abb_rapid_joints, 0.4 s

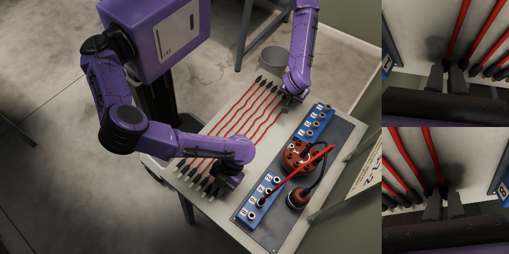R joints 103 29 49 93 60 91 -58, 517 -240 17, 2 -42 -91, 100 5 0, 14. L joints 98 38 56 98 50 100 -57, 491 263 17, -3 43 -90, -100 -6 0, 14. Torso joints 784. Base. Camera 645 -455 867, -37 34 -86, 73 69 -4
T_ROB_R: MoveAbsJ [103.0,29.1,49.1,92.8,59.7,91.3,-57.7], vmax, fine, tool0;
T_ROB_R: g_MoveTo 14.0;
T_ROB_L: MoveAbsJ [98.1,37.9,56.3,97.8,49.9,100.4,-56.5], vmax, fine, tool0;
T_ROB_L: g_MoveTo 14.0;
Set_torso [783.7];
Set_base [0.0,0.0,0.0];

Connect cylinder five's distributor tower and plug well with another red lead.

T_ROB_R: MoveAbsJ [104.1,40.2,56.7,97.3,63.6,89.4,-63.9], vmax, fine, tool0;
T_ROB_R: g_MoveTo 0.1;
T_ROB_L: MoveAbsJ [100.3,48.4,62.1,103.3,56.2,95.2,-60.3], vmax, fine, tool0;
T_ROB_L: g_MoveTo 0.1;
